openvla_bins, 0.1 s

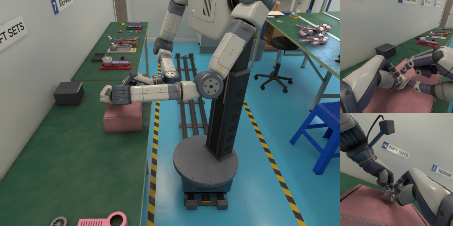R -203 -94 1034, -77 62 14, -61 -68 -41, 11, tips 14 26 125, 15 61 125, 7 43 74, -9 40 66, -21 39 59. L -241 -65 1050, 9 30 95, 87 44 -22, 0, tips 16 -39 124, 16 -56 126, 6 -43 74, -10 -40 66, -21 -39 60. Camera 671, 0 -80 -60

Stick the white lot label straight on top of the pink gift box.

128 127 127 128 128 128 9 128 128 128 128 128 128 128 128 128 128 128 128 128 128 128 128 128 128 128 128 128 18 128 128 128 128 128 128 128 128 128 128 128 128 128 128 128
